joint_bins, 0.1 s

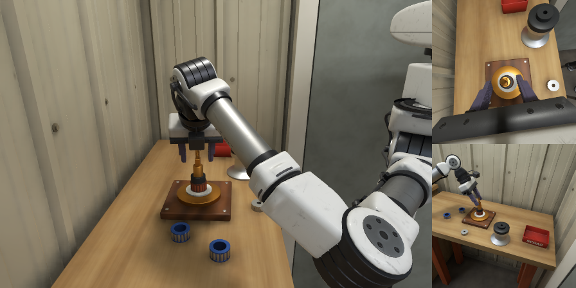R joints -50 85 60 106 71 94 28, 704 -89 978, 2 -50 -87, -100 -3 -1, 52. Torso joints 525. Camera 679 551 1249, -3 -93 -35, -100 3 -1

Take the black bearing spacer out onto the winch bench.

126 124 132 131 132 125 129 120 128
